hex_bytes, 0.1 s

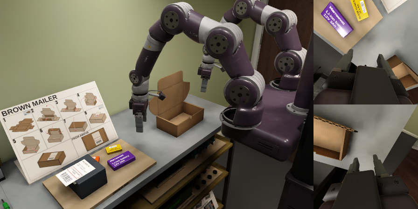R 252 541 1246, -8 100 3, 25 -1 97, 44. L -80 547 886, -2 100 2, 13 -2 99, 75. Base. Camera 682, -1 46 89, 100 3 0

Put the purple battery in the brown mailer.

8047FC8008008008008868AF74780280B7F26792B8800800800
